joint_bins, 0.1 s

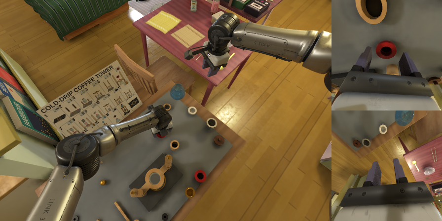R joints 93 43 -105 83 -86 77 121, 600 -295 334, 0 0 -100, 99 14 0, 33. L joints 62 -2 -106 58 72 -63 75, 496 -65 54, 0 0 -100, 10 -99 0, 69. Torso joints 749. Base. Head -15 63. Camera 221 -16 838, 43 -11 -89, -25 -97 0

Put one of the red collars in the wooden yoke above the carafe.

128 128 128 128 128 128 128 90 126 126 128 123 127 130 126 187 128 128 128 128 128 128
